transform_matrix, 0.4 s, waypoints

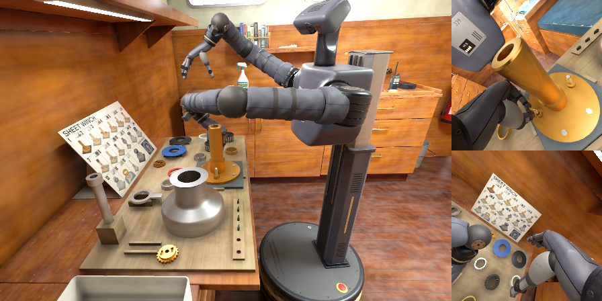R 516 -175 374, 0 0 -100, 100 -10 0, 96, tips 15 -12 123, 21 106 124, 4 106 125, -13 107 122, -28 104 102. L 451 -8 97, 0 0 -100, 96 -27 0, 0, tips 16 -35 124, 16 -55 125, 7 -45 63, -10 -43 56, -22 -42 51. Base. Camera 454 867 510, -4 -90 -43, -100 6 -4
right matrix: 0.099 0.995 0.001 0.516 0.995 -0.099 -0.001 -0.175 -0.001 0.001 -1.000 0.374; gripper: 0.096; thumb: 0.015 -0.012 0.123; index: 0.021 0.106 0.124; middle: 0.004 0.106 0.125; ring: -0.013 0.107 0.122; little: -0.028 0.104 0.102
left matrix: 0.273 0.962 -0.004 0.451 0.962 -0.273 0.000 -0.008 -0.001 -0.003 -1.000 0.097; gripper: 0.000; thumb: 0.016 -0.035 0.124; index: 0.016 -0.055 0.125; middle: 0.007 -0.045 0.063; ring: -0.010 -0.043 0.056; little: -0.022 -0.042 0.051
base: 0.000 0.000 0.000

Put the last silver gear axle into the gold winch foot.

left matrix: 0.273 0.962 0.010 0.451 0.962 -0.272 -0.020 -0.008 -0.016 0.015 -1.000 0.091; thumb: 0.017 -0.048 0.120; index: 0.018 -0.042 0.120
